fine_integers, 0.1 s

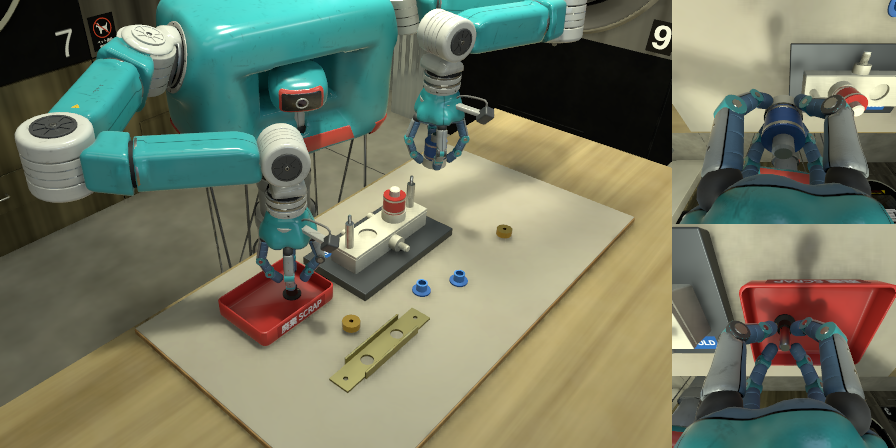R 428 -205 836, 0 0 -100, -49 -87 -1, 25, tips 0 -19 123, 19 0 123, 0 19 123, -20 0 123. L 376 111 927, 0 0 -100, 87 -49 0, 35, tips 0 24 124, 25 0 123, 0 -25 124, -24 0 123. Base. Camera 1110 -539 1477, -69 42 -58, 52 85 -1
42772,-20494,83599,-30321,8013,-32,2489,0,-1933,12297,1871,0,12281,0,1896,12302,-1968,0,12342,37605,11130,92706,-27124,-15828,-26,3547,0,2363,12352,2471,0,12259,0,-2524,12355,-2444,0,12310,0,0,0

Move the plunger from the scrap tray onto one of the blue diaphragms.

42870,-20499,84068,-30329,8014,-31,1469,0,-1439,12299,1421,0,12279,0,1404,12301,-1339,0,12340,37614,11128,92734,-27123,-15827,-24,2078,0,1339,11952,1369,0,11845,-100,-1021,11757,-1113,0,11807,-24,0,0
